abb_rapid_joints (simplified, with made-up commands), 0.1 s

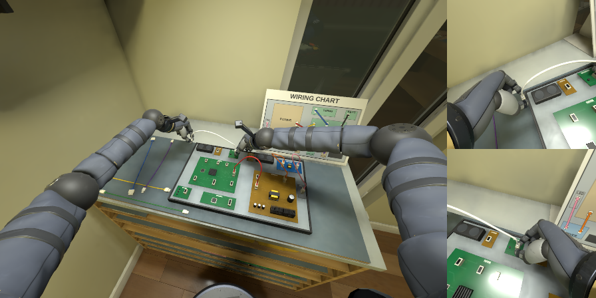R joints 83 37 -110 86 49 -38 108, 652 -130 69, 7 49 -87, 92 -36 -13, 1, tips 15 36 125, 16 59 127, 7 44 66, -10 42 59, -21 41 53. L joints 64 17 -60 51 69 -50 11, 724 77 93, -9 -31 -95, -95 31 -1, 1, tips 16 -36 124, 16 -59 125, 7 -45 62, -10 -43 56, -22 -42 51. Torso joints 791. Base. Camera 131 -9 625, 70 -8 -71, -11 -99 0
T_ROB_R: MoveAbsJ [83.5,36.6,-110.1,86.1,48.8,-38.0,108.1], v10, fine, tool0;
T_ROB_R: g_MoveTo 0.8;
T_ROB_R: Set_thumb [15.0,35.7,124.6];
T_ROB_R: Set_index [16.1,58.9,126.8];
T_ROB_R: Set_middle [6.6,44.1,66.3];
T_ROB_R: Set_ring [-10.1,41.6,59.0];
T_ROB_R: Set_little [-21.4,40.7,53.1];
T_ROB_L: MoveAbsJ [64.3,17.4,-59.7,50.9,69.3,-50.4,10.9], v10, fine, tool0;
T_ROB_L: g_MoveTo 0.9;
T_ROB_L: Set_thumb [16.1,-36.3,124.1];
T_ROB_L: Set_index [15.6,-59.4,125.4];
T_ROB_L: Set_middle [6.6,-45.1,62.4];
T_ROB_L: Set_ring [-10.3,-42.9,56.0];
T_ROB_L: Set_little [-22.0,-41.6,50.5];
Set_torso [791.4];
Set_base [0.0,0.0,0.0];

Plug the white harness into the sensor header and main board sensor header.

T_ROB_R: MoveAbsJ [83.1,36.3,-110.0,85.0,49.1,-36.3,107.0], v50, fine, tool0;
T_ROB_R: g_MoveTo 0.0;
T_ROB_R: Set_thumb [15.9,44.6,121.9];
T_ROB_R: Set_index [17.4,49.4,124.0];
T_ROB_R: Set_middle [6.5,44.1,66.3];
T_ROB_R: Set_ring [-10.2,41.5,59.2];
T_ROB_R: Set_little [-21.1,40.7,53.1];
T_ROB_L: MoveAbsJ [64.3,17.4,-59.7,50.8,69.3,-50.4,10.8], v10, fine, tool0;
T_ROB_L: g_MoveTo 0.0;
T_ROB_L: Set_thumb [17.7,-47.6,120.4];
T_ROB_L: Set_index [17.7,-48.5,121.4];
T_ROB_L: Set_middle [6.6,-45.3,63.1];
T_ROB_L: Set_ring [-10.6,-42.4,55.8];
T_ROB_L: Set_little [-21.6,-41.6,50.4];
